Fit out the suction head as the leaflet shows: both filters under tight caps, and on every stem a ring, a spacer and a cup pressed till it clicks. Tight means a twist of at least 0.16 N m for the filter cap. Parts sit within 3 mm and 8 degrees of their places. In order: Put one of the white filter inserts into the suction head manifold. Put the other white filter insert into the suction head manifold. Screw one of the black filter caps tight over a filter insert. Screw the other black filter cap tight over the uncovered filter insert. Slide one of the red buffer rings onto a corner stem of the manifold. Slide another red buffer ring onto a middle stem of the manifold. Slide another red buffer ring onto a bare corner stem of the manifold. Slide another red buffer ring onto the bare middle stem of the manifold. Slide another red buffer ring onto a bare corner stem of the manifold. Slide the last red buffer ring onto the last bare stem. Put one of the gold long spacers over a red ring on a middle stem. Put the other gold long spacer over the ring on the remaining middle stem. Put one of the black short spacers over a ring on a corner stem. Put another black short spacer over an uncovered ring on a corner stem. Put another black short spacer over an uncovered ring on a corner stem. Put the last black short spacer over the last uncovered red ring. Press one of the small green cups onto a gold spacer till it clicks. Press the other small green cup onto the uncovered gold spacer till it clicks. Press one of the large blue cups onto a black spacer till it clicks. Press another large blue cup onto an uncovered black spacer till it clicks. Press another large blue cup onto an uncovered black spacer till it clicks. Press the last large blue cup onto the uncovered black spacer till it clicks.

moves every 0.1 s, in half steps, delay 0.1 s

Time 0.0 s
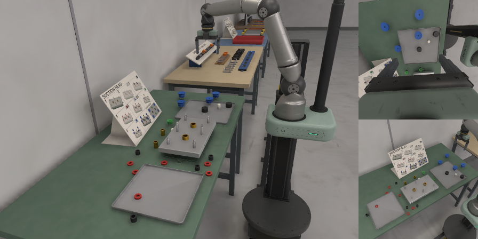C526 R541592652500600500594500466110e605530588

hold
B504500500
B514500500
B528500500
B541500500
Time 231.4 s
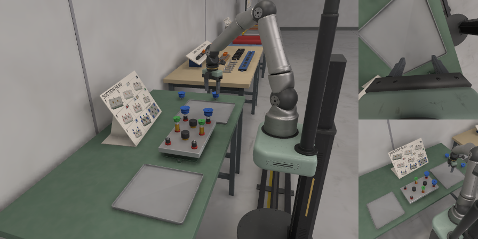C526 R545641627500600499569500428070e593532568

R523516598502504501500
R523516598503504500500
R522516600501504498500
R521516601500504500500
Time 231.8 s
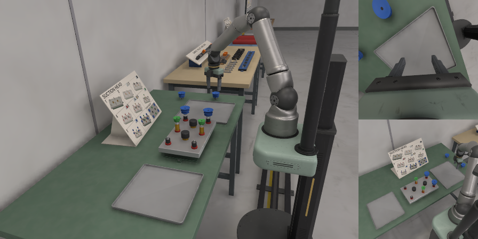C526 R550644646500600500567500426070e591538579

R522518600
R523518598502502501500
R520520599502504501500
R521526594
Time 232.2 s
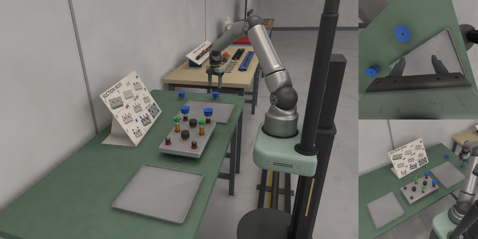C526 R554648668500600499566500425070e590548593

R518538579501502498500
R512544560
R506538532502502501500
R503526510
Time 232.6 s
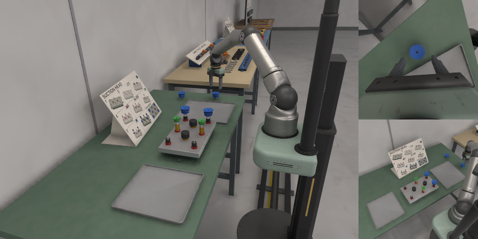C526 R558657684500600499565499424070e589562606

R500514500
R498508499
R500504500
hold
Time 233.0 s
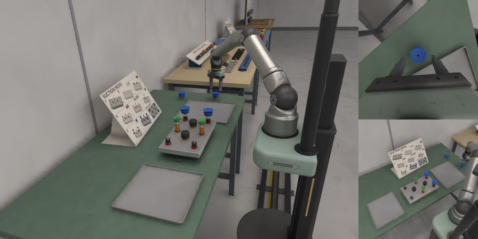C526 R558659684500600500564500423070e589564608

hold
R500508500
R500518500
R500528500
R500534500
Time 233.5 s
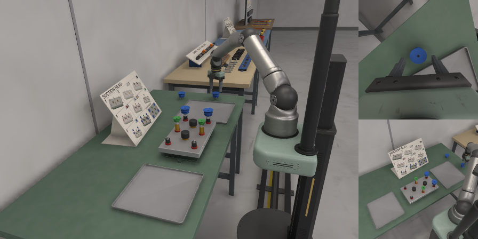C526 R558661684500600500564500423070e589565608

R500532500
R500528500
R500520500
R500512500
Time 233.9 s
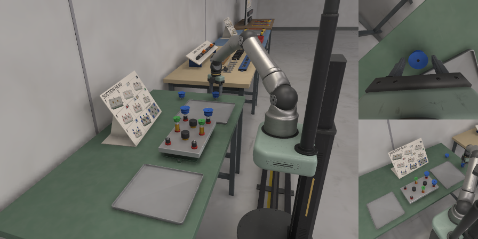C526 R558668684500600500564500423070e589568610

R500506500
R500502500
hold
R500498500500500500460
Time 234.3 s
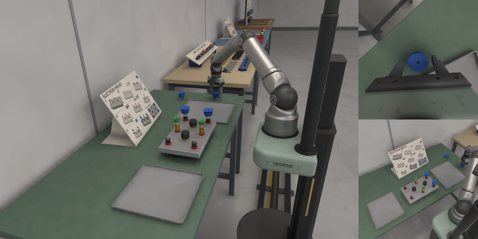C526 R558670684500600500564500423070e588568610

R500500500500500500460
R500500500500500500460
R500500500500500500490
R500500500500500500490
R500500500500500500490
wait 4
R500486500
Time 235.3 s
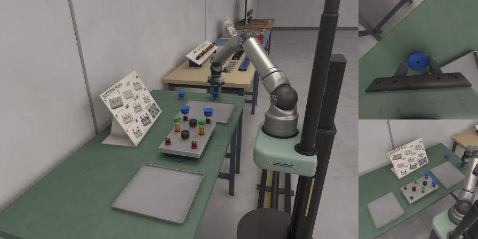C526 R558670684500600500564500423050e588568610

R500470500
R498442496
R497418488
R493404472
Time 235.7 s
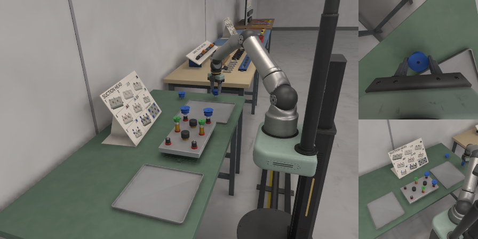C526 R558661683500600500564500423050e590562606

R488406456
R481420435
R476440416
R471464403
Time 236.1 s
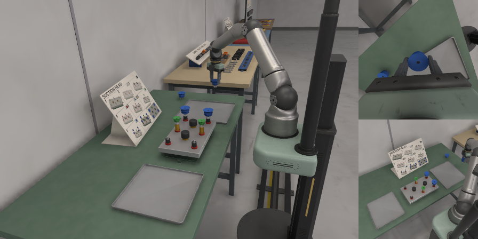C526 R555642672499600501564501423050e591548593

R472482395
R471490393
R473490394
R470492394
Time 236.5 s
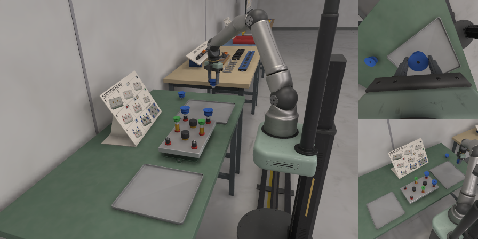C526 R549638652500600501564501423050e591539582

R470492394
R471492393
R471492393
R470494394
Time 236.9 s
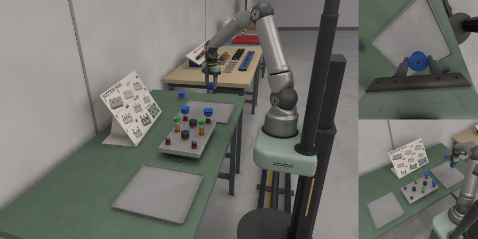C526 R542636625500600501564501423050e593530564

R470494394
R471492393
R471492393
R470492394
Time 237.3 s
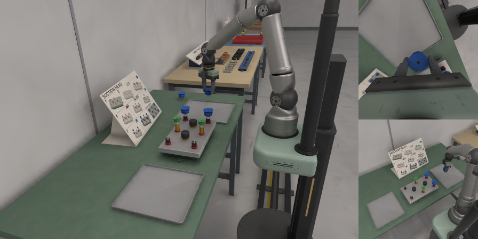C526 R537635604500600500564501423050e595527554

R470492394
R472492395
R472494395
R471494393
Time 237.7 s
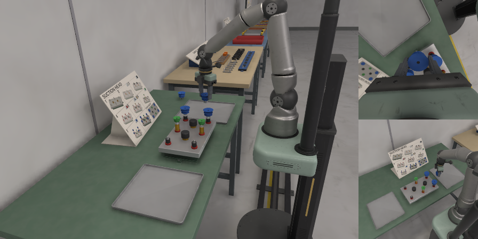C526 R530633578500600501564501423050e598525543

R470492394
R470492394
R471492393
R471492393
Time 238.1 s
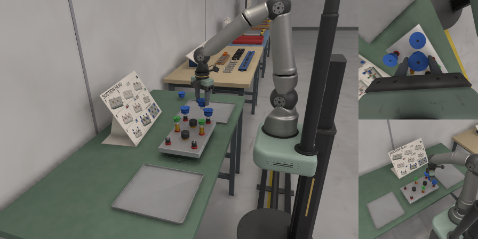C526 R524631557500600500564501423050e599524539

R470494394
R470494394
R471494393
R471498393
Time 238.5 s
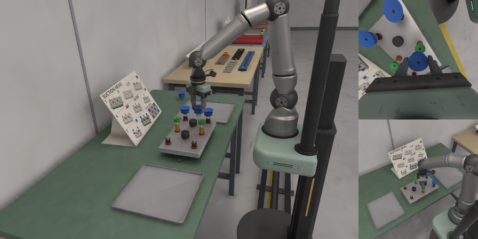C526 R518630533500600500564500423050e596525537

R471510397
R474532415
R483548439
R492544468
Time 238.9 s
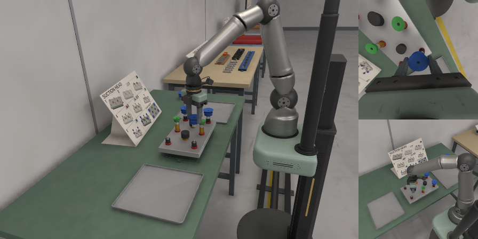C526 R512634510500600500564500423050e582528536

R497530490
R500518500
R500510500
hold
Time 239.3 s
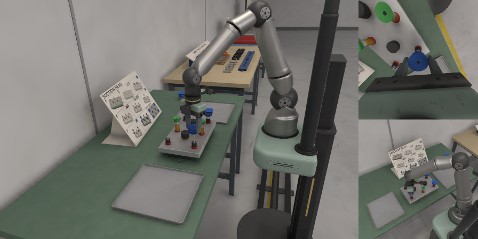C526 R511640507500600500564500423050e579530537

hold
hold
R500508503
R500516503
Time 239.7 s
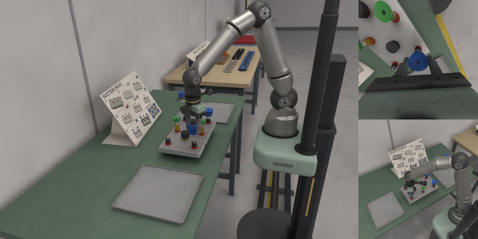C526 R511641507500600500564500423050e579530537

R502522501
R500524500
R500522500
R500518500
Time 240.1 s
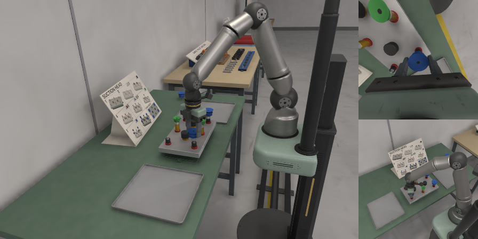C526 R511646508500600500564500423050e576531537

R500516500
R500514500
hold
hold
